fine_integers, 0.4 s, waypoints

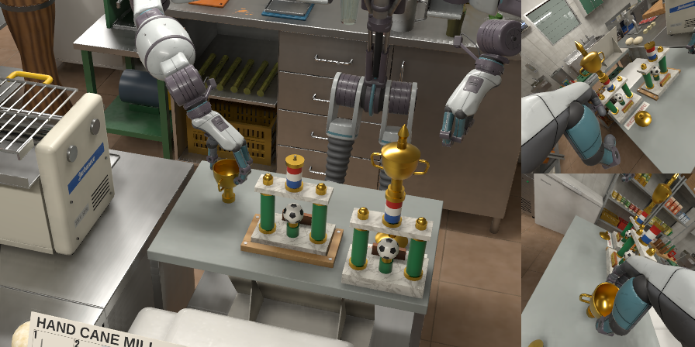R 595 -288 99, 0 -1 -100, 37 93 -1, 67, tips 21 13 153, 34 102 155, 8 101 154. L 577 271 285, 0 0 -100, -94 34 0, 28, tips 24 -24 134, 25 -92 135, 9 -54 93. Base. Camera 2157 236 1273, -78 -22 -58, -27 96 0
59495,-28830,9878,5878,30823,-166,6725,2074,1348,15325,3371,10175,15455,840,10052,15389,57670,27062,28475,18035,-25703,-35,2830,2438,-2431,13353,2450,-9157,13512,869,-5446,9253,0,0,0

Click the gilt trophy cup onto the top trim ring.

60017,-28095,14117,7875,30370,-110,5237,2496,5874,14311,3187,7655,15052,795,7721,14873,57656,27072,28481,18036,-25703,-32,2830,2445,-2424,13353,2413,-9163,13506,870,-5395,9205,-5,0,-1
